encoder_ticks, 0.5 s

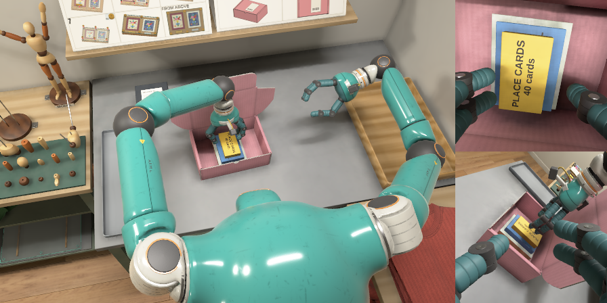R joints 46 56 -18 70 130 -97 -35, 469 -247 1020, -17 92 -35, 66 37 66, 39, tips 0 -28 145, 12 28 146, -12 28 147. L joints 100 29 -97 74 105 -68 -22, 495 9 880, -4 -5 -100, -12 99 -5, 62, tips 0 41 145, 12 -39 147, -12 -39 147. Torso joints 483. Base. Camera -192 150 1944, 51 -11 -85, -20 -98 1
2574,2681,1844,2848,3524,947,1646,39,0,-28,145,12,28,146,-12,28,147,3181,2380,950,2894,3246,1275,1795,62,0,41,145,12,-39,147,-12,-39,147,483,0,0,2048

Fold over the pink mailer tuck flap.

2574,2680,1843,2847,3523,946,1645,39,0,-29,145,12,28,146,-12,28,146,3069,2644,1081,3010,3489,1325,1812,63,0,41,145,12,-40,147,-12,-39,147,483,0,0,2048
